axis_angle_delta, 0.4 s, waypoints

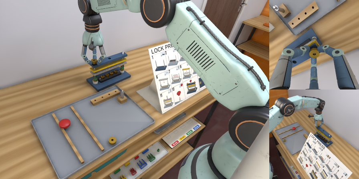R 653 89 151, 0 0 -100, 87 48 0, 27, tips 0 -23 146, 17 9 146, -21 11 146. Base. Camera -29 428 612, 57 -52 -64, -61 -79 9

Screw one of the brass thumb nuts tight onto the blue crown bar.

position: 0.0 0.0 0.0; rotation: 0.00 0.00 1.00 48.7; gripper: 1.1; thumb: 0.0 0.0 0.0; index: -0.3 -0.1 -0.1; middle: 0.7 0.0 -0.2
